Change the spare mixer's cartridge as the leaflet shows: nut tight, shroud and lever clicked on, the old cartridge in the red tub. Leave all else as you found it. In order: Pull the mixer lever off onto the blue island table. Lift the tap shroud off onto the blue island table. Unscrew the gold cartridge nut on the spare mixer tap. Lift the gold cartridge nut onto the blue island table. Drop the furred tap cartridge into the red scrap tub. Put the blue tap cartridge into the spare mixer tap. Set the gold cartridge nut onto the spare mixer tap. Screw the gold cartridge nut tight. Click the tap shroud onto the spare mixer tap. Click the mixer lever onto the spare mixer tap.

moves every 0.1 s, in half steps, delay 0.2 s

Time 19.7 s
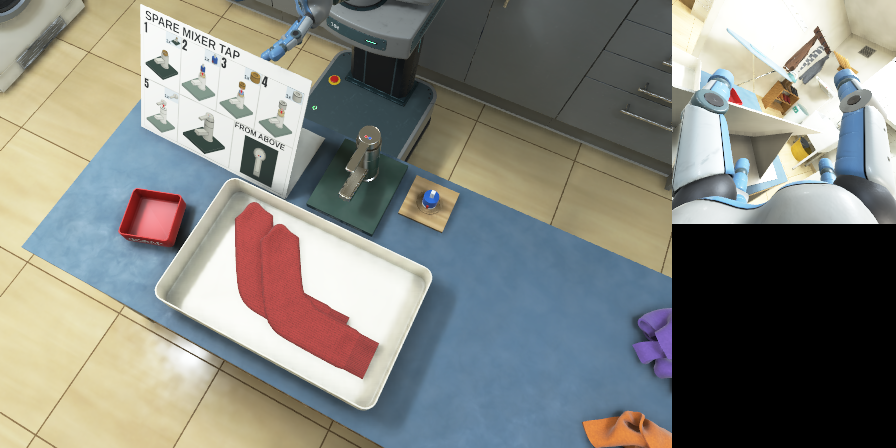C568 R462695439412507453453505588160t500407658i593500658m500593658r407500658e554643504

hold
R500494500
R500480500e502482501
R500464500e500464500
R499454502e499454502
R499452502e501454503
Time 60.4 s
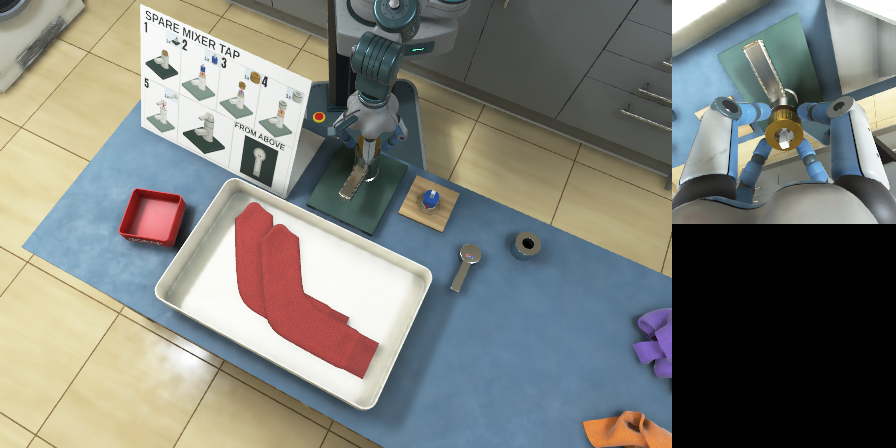C568 R519732392500600500509500600055t500463658i537500657m500537657r463500658e550642452

R500502500
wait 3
R500500500500498500500t500505500i496500500m500495500r506500500
R500500500500496500500
R500500500500492500500t500505500i496500500r506500500
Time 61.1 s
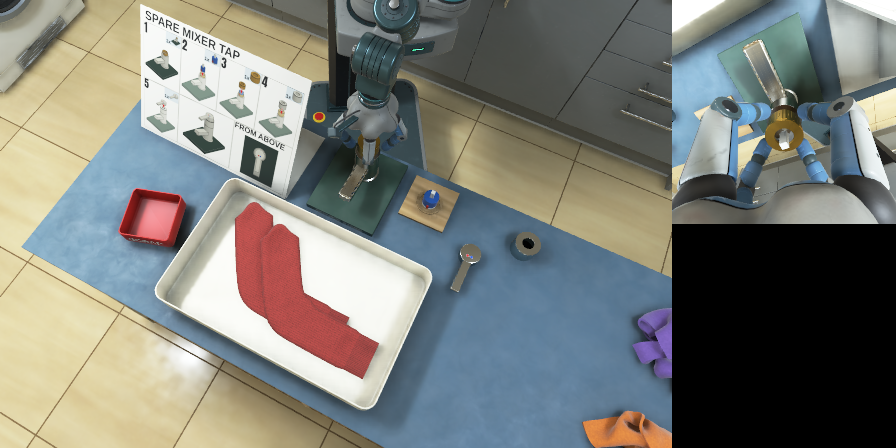C568 R519732392500600500508500600054t500463658i537500657m500537657r463500658e550643452

R500500500500482500500t500505500i496500500m500495500r506500500
R500500500500446500500t500501500i496500501m500501500r501500500
R500500500500410500500t500502499i499500500m500498499r503500499
R499500502500390500500t500512495i484500494m500482493r519500492e498508503
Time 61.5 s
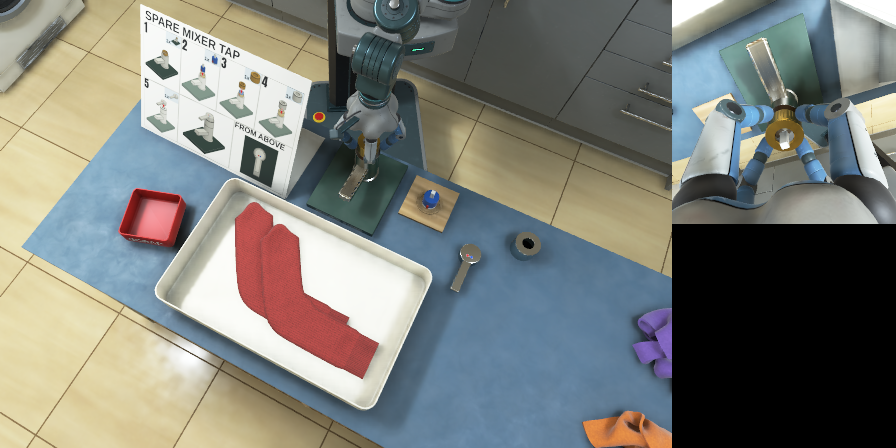C568 R519732391500600500497500600045t500469658i533500657m500533658r468500658e550642452

R500500500500386500500t500522490i469500484m500466484r534500482
R497498501500386500500t500528485i460500475m500458475r543500473
R498498499500386500500
R498498499500386500500e501504506
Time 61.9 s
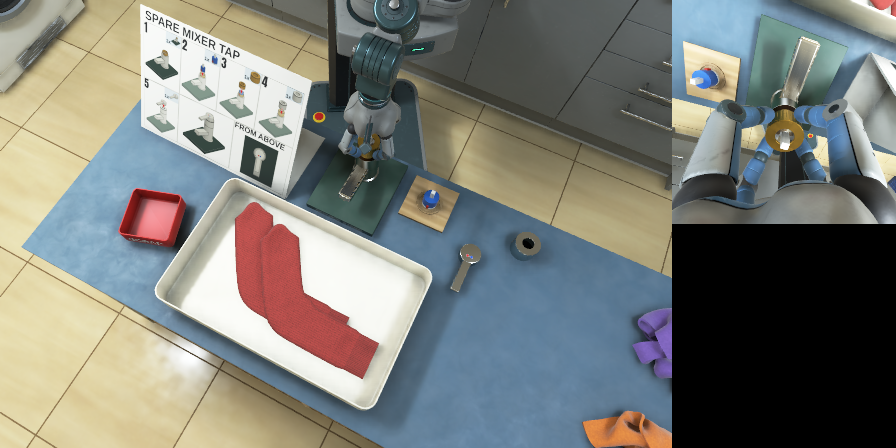C568 R520733392500600500427500569041t500470657i531500657m500531657r470500658e550643452

R498496499500384500500i462500477
R498496499498384499500
R498498499498386499500
R498498499500386500500e499508502
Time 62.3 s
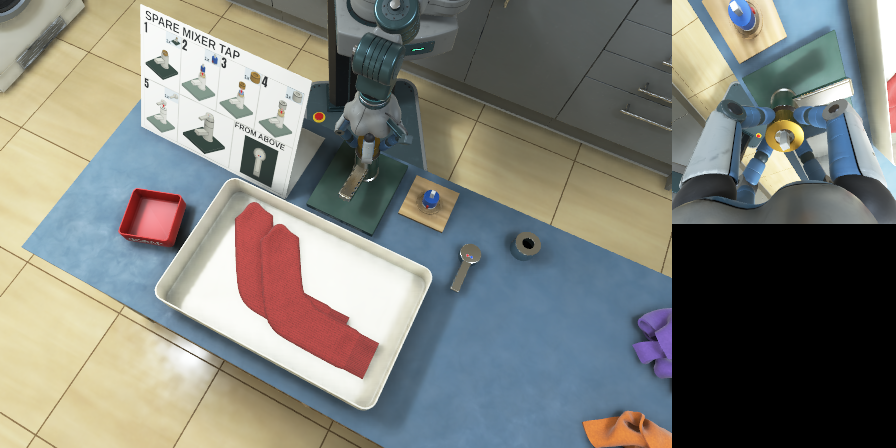C568 R520733392500600500400500492041t500471656i530500657m500531657r470500657e550644453

R499496497500386500500
R499496497500384500500
R499498497500384500500
R499498497500386500500e499506502
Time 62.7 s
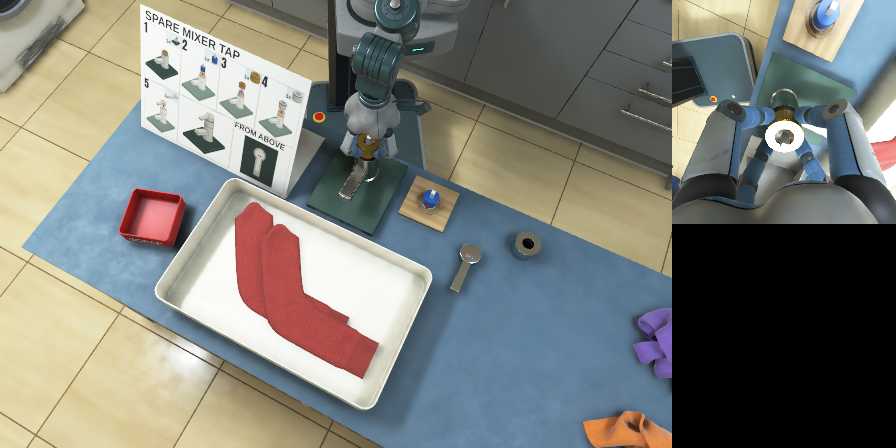C568 R519733392500600500448500415041t500471656i531500657m500531657r470500657e550645453

R499496497500386500500
R499496497500384500500
R501498498500384500500e499506502
R501498498500386500500
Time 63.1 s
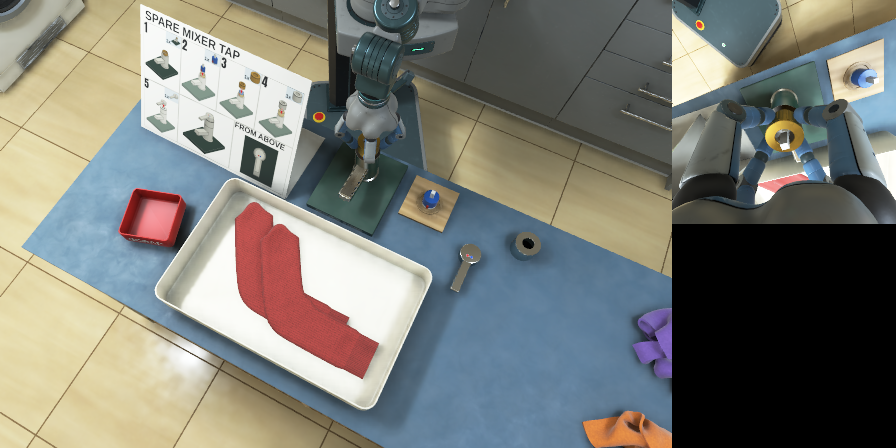C568 R519732392500600500528500404041t500471656i531500657m500531657r471500657e550645453

R501496498500386500500
R501498498500386500500e497508501
R501498498500384500500
R501496498500384500500
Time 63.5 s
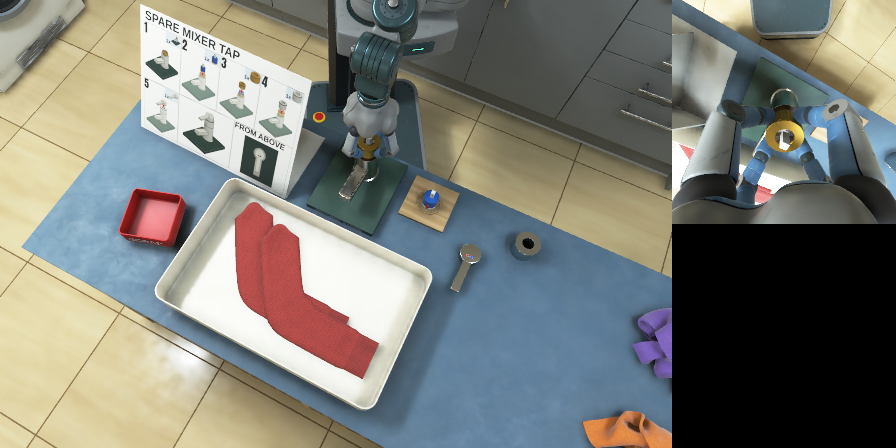C568 R519732392500600500585500447041t500471656i531500657m500531657r471500657e549647454

R501496498502386501500
R502496501499386502500e501506506
R502498501499394502500t500526487i461500476
R502498501500432500500
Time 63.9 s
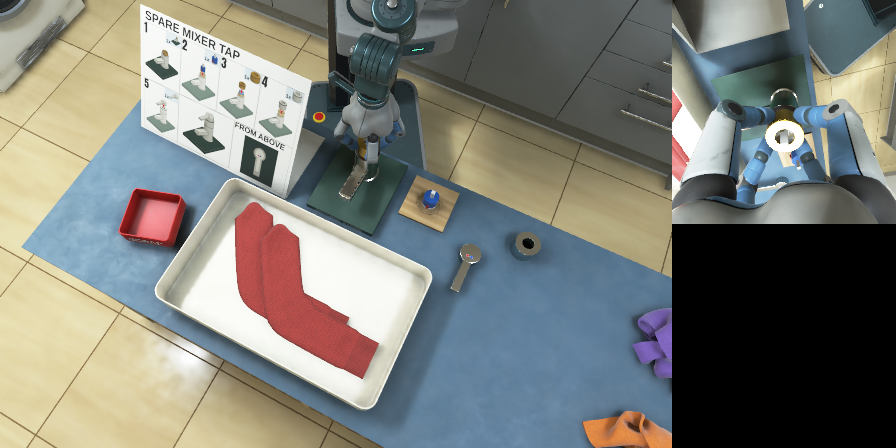C568 R519732391500600500593500537041t500471656i531500657m500531657r471500657e549648454

R500498500500474500500
hold
hold
R500498500500502500500t500520491i469500484m500468483r533500482
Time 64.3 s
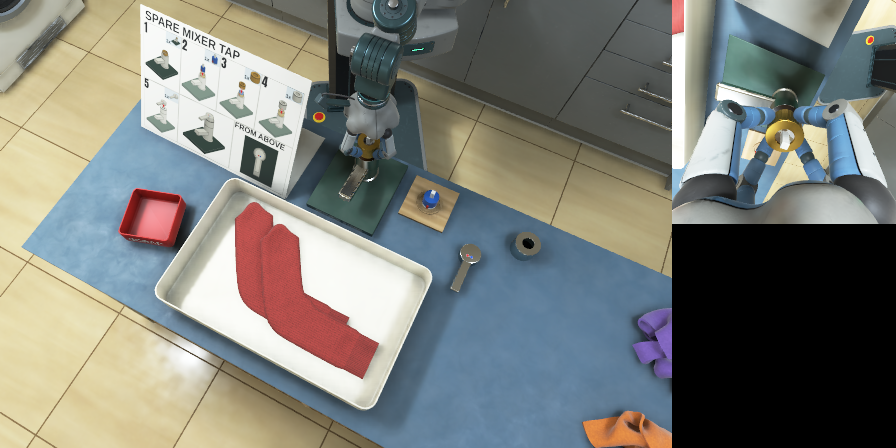C568 R519732391500600500578500563041t500471656i531500657m500531657r471500657e549648454

R502498501500504500500t500507498i489500496m500488496r512500496
R502498501500508500500t500499500i501500500m500501500r499500500
R500498500500518500500t500497500i503500500m500503500r497500500
R500498500500554500500t500496500i504500500m500505500r496500500
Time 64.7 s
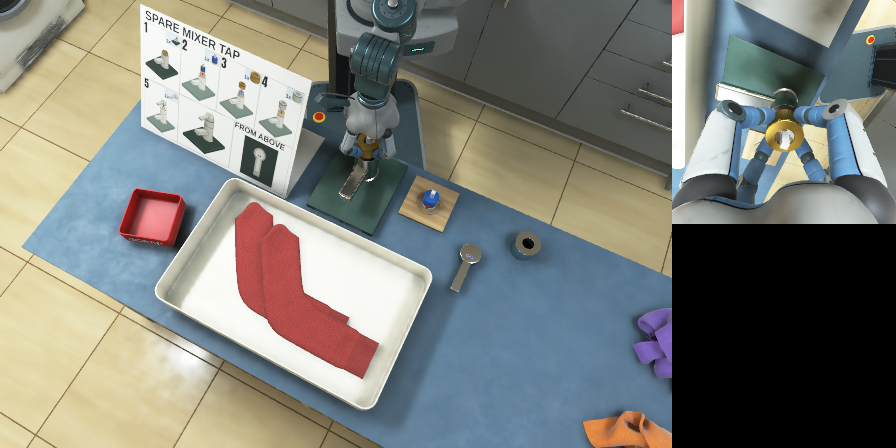C568 R519732391500600500579500561043t500469657i532500657m500532657r469500658e549648454

R500500500500592500500e500500500
R500500500500610500500t500498500m500502500
R500500500500614500500t500498500m500501500r497500500
R500500500500614500500t500498500i501500500
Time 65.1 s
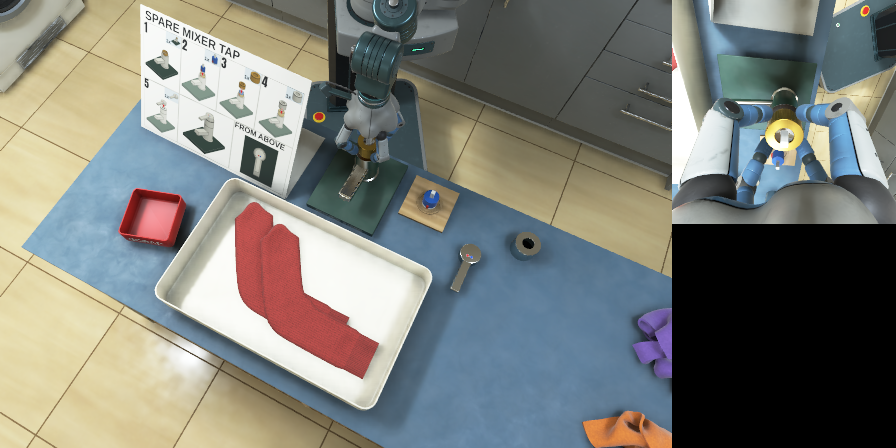C568 R519732391500600500598500519051t500466657i535500657m500536657r466500658e549648454

R500500500500614500500e501498498
R499500502501614498500t500499500i501500500m500501500
R499500502501614498500
R498500499500614500500
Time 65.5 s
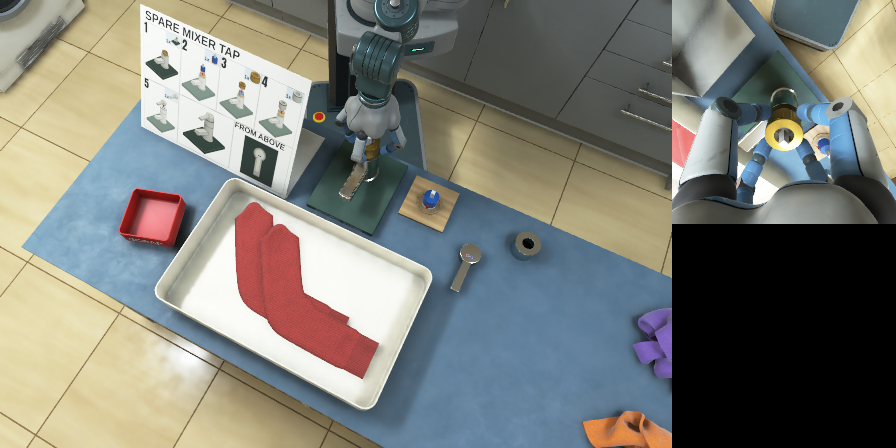C568 R519732392500600500574500433054t500464657i536500657m500537657r463500658e550646454

R500500500500616500500e500500500
R500498500500616500500
R500500500500614500500
R498500499498614499500
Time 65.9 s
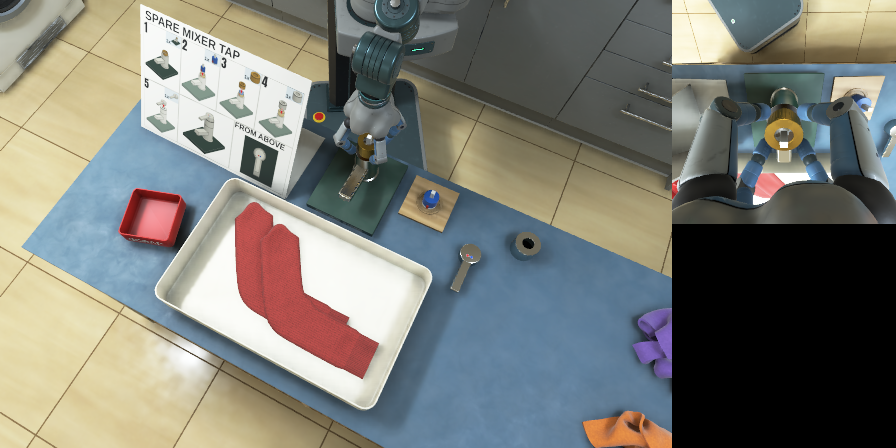C568 R519732392500600500499500400055t500463657i537500657m500537657r463500658e550646453

R500500500498614499500
R500498500500614500500e499502497
R500500500501614498500
R499500502498614499500
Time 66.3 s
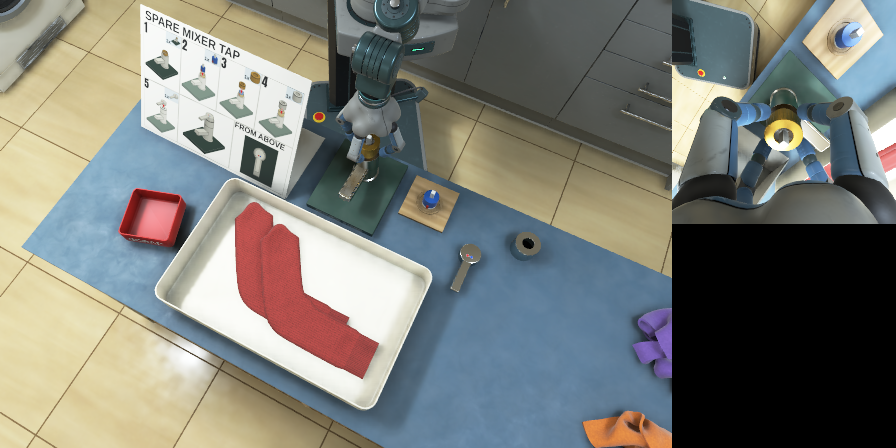C568 R519732391500600500433499426055t500463657i537500657m500537657r463500658e550645453

R500500500498614499500
R500500500500614500500
R500500500500614500500e500500500
R497500501500614500500
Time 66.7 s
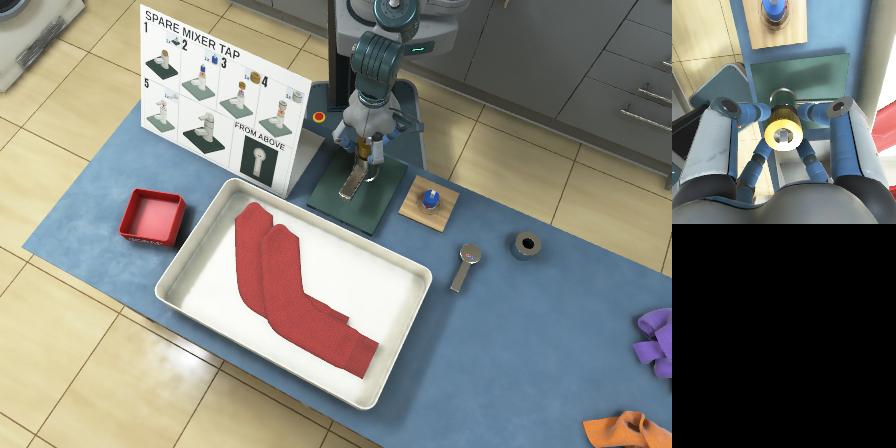C568 R519732392500600500400500500055t500463657i537500657m500537657r463500658e550643452

R499500502500614500500
R500500500500614500500
R501498498500614500500e502500504
R502498501498614499500
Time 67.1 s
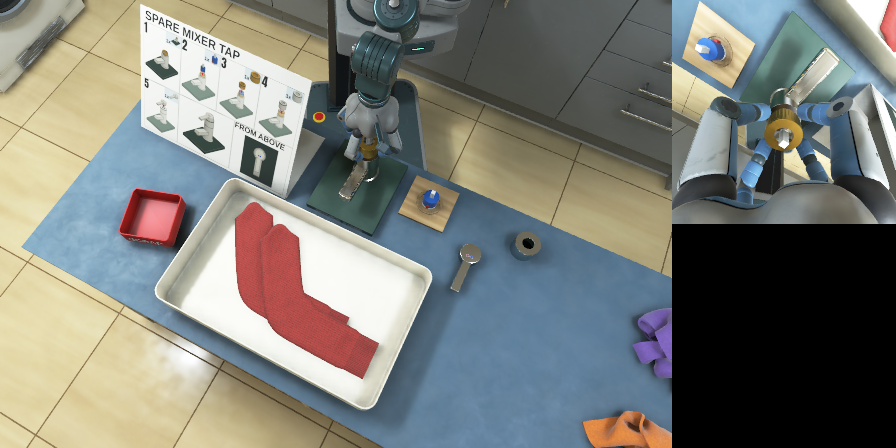C568 R519732392500600500433500574055t500463657i537500657m500537657r463500658e550643452

R500500500500606500500
R498500499500568500500
R500502500500526500500
hold
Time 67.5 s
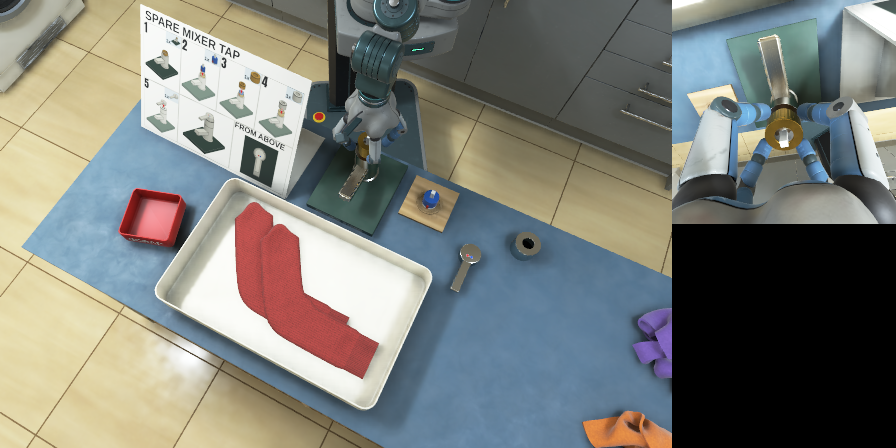C568 R519732392500600500504500600055t500463657i537500657m500537657r463500658e550642452

R500500500
hold
Rt500504500i496500500m500495500r506500499
R500500500500496500500
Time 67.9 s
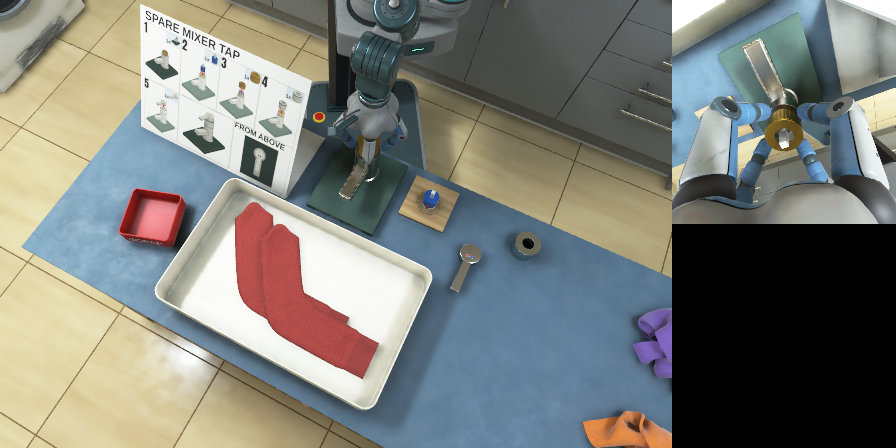C568 R519732391500600500509500600055t500463657i537500657m500537657r463500658e550642452

R500500500500494500500t500504500i496500500m500495500
R500500500500490500500t500504500i496500500m500495500r505500500
R500498500500466500500t500504500i496500500m500499500r499500500
R500500500500426500500t500504499i493500498m500492498r507500498
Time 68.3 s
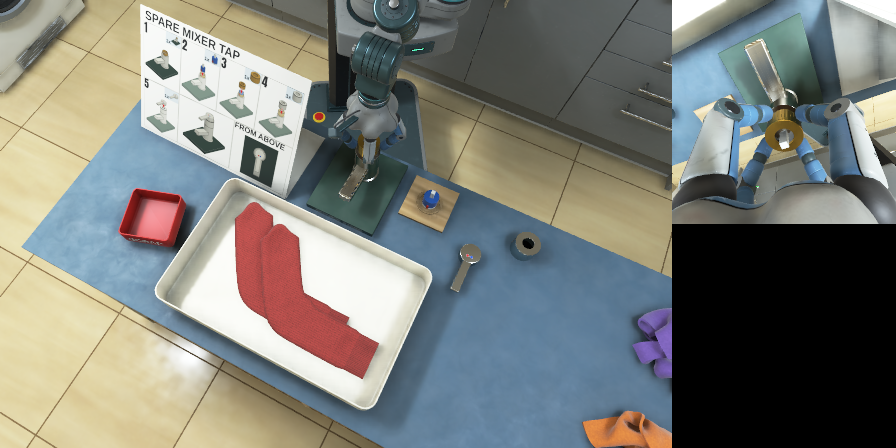C568 R519732391500600500505500600047t500467657i533500657m500533658r467500657e550642452

R500500500500398500500t500514494i477500490m500475489r524500489e499506504
R500500500500388500500t500524487i464500479m500461478r538500478
R499498502500386500500t500526486i460500476m500458474r541500475
R500498500500384500500
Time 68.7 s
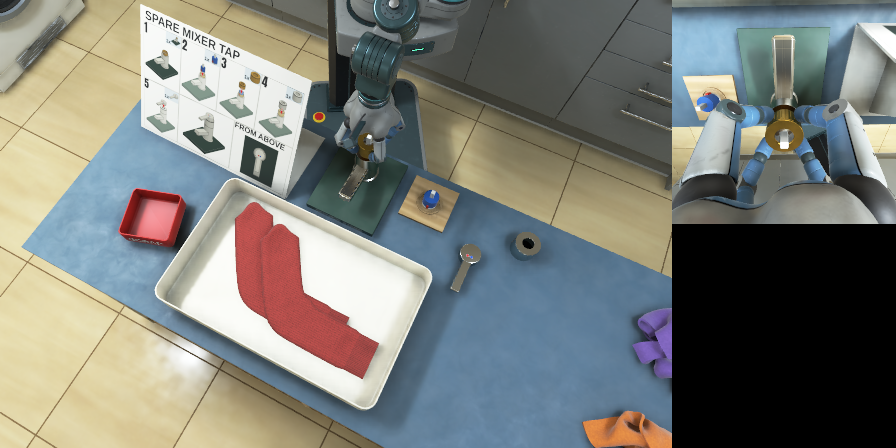C568 R519732391500600500452500588042t500470657i531500657m500532658r469500657e550643452

R499498502500384500500e499506504
R497498501498386499500
R498498499498386499500
R498498499500386500500
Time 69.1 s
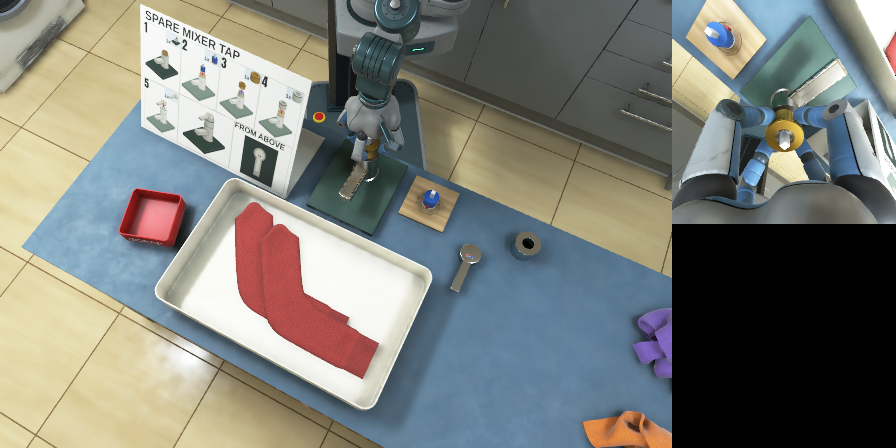C568 R520732392500600500403500523041t500471656i530500657m500531657r470500657e550644453

R498498499500386500500e499506502
R498498499500386500500
R498498499500384500500
R498498499500384500500
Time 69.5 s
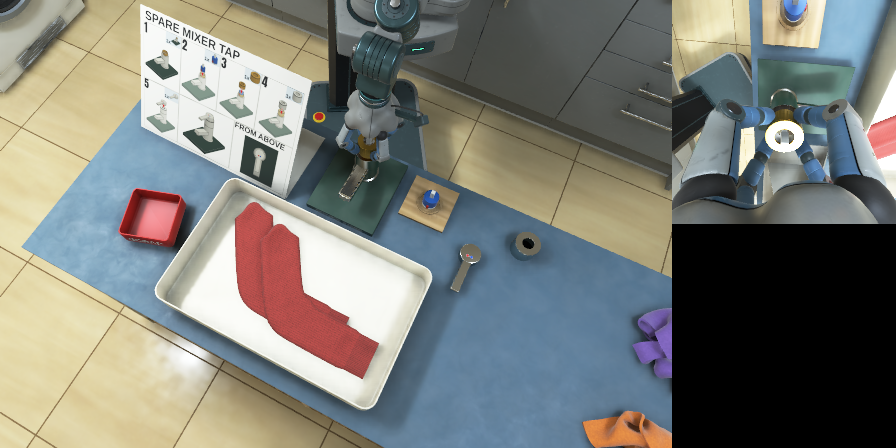C568 R519732392500600500417500444041t500470656i530500657m500531657r470500657e550645453

R499498497500386500500e497508501
R499498497500386500500
R499498497500386500500
R501498498502384501500
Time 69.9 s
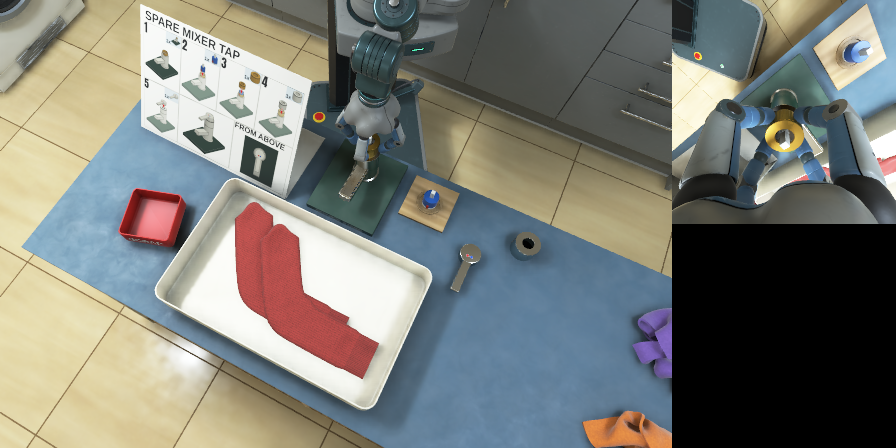C568 R519732392500600500486500401041t500470656i530500657m500531657r470500657e550645454

R501498498502384501500e502508501
R501498498500386500500
R501498498500386500500
R501498498500384500500e499506504
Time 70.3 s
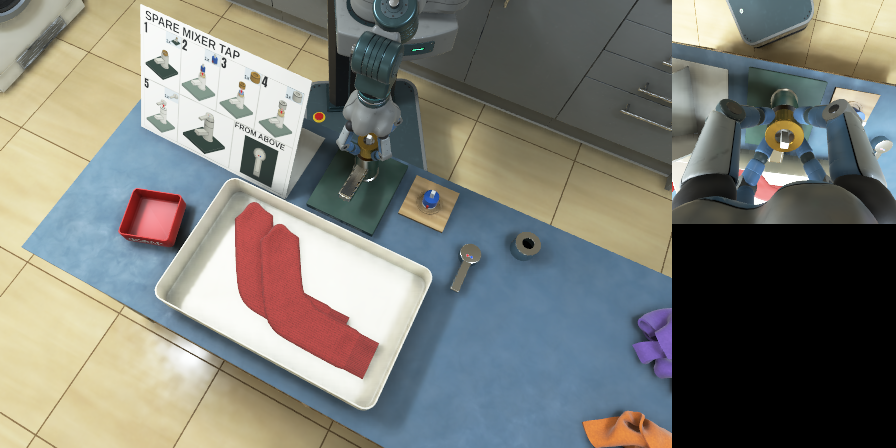C568 R519732392500600500564500423041t500470656i530500657m500531657r470500657e549646454

R501498498500384500500
R503498499499386502500
R503498499499386502500
R502498501499386502500e499508504
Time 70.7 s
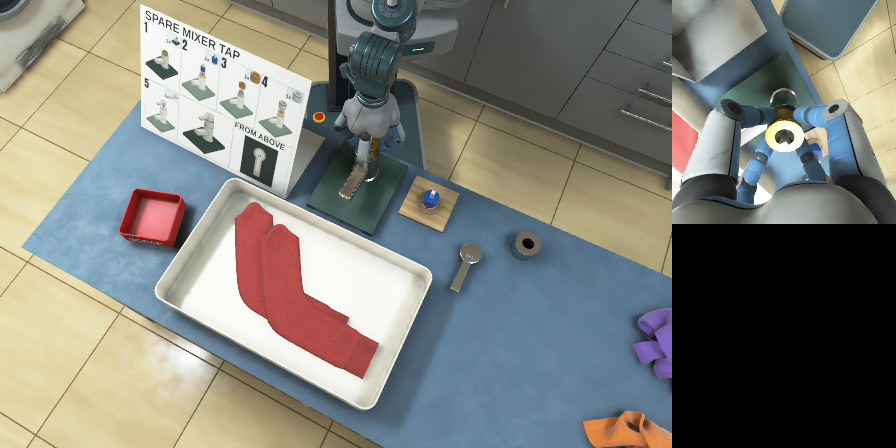C568 R519732392501600500600499496041t500471656i530500657m500531657r470500657e549647454

R502498501500410500500
R502498501500454500500
hold
hold
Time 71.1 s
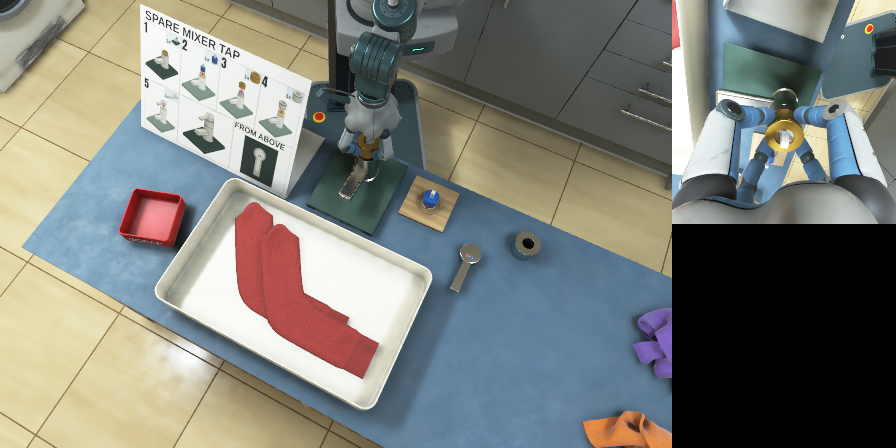C568 R519732391501600500579500562041t500471656i530500657m500531657r470500657e549648454

hold
R502498501499502502500t500513495i479501491m500477490r522501491
R502498501499506502500t500501500i499500500m500501500r499500500
R502498501500510500500t500498500i502500500m500502500r498500500
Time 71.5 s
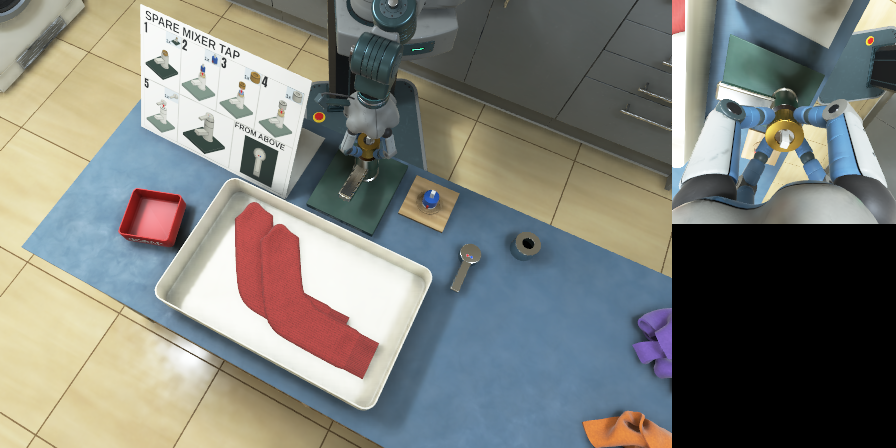C568 R519732391500600500578500563042t500470656i531500657m500531657r470500657e549648455

R500498500500518500500t500496500i504500500m500504500r496500500
R500500500500552500500
R500500500500590500500
R500500500500612500500i501500500m500502500r498500500e501498498
